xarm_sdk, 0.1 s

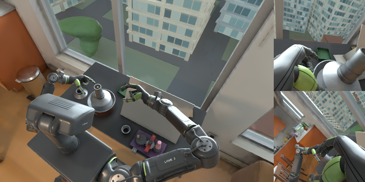R 379 23 350, -63 76 -16, 77 64 4, 50, tips 15 14 124, 24 80 125, 6 79 125, -10 40 66, -21 39 60. L 394 328 172, 4 -82 -57, -100 -6 1, 58, tips 15 3 125, 15 -97 125, 6 -44 73, -10 -41 62, -22 -40 58. Base. Camera -33 -321 1111, 50 32 -81, 55 -84 1
right.set_servo_cartesian([378.5, 22.6, 350.3, 166.9, -80.3, 142.7])
right.set_gripper_position(447)
right.move_thumb(15.2, 14.2, 124.4)
right.move_index(24.0, 79.8, 125.5)
right.move_middle(6.3, 79.5, 125.1)
right.move_ring(-9.7, 40.5, 66.1)
right.move_little(-21.1, 39.4, 59.7)
left.set_servo_cartesian([393.6, 328.3, 171.8, 178.8, -55.4, -85.8])
left.set_gripper_position(516)
left.move_thumb(14.5, 3.1, 124.9)
left.move_index(14.6, -96.7, 125.2)
left.move_middle(6.4, -43.6, 73.5)
left.move_ring(-9.8, -40.5, 62.4)
left.move_little(-21.8, -39.8, 57.7)
base.move(0.0, 0.0, 0.0)

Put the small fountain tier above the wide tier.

right.set_servo_cartesian([378.5, 22.6, 350.4, 166.9, -80.3, 142.6])
right.set_gripper_position(449)
right.move_thumb(15.5, 13.8, 124.7)
right.move_middle(6.3, 79.3, 125.1)
right.move_ring(-9.7, 40.5, 65.6)
right.move_little(-20.9, 39.4, 59.8)
left.set_servo_cartesian([388.6, 375.6, 152.4, 179.4, -54.4, -80.3])
left.set_gripper_position(515)
left.move_thumb(14.6, 3.2, 124.9)
left.move_index(14.7, -97.6, 125.2)
left.move_middle(6.4, -43.7, 73.7)
left.move_ring(-9.8, -40.4, 64.4)
left.move_little(-21.4, -39.6, 58.6)
base.move(-0.1, 0.2, 0.0)
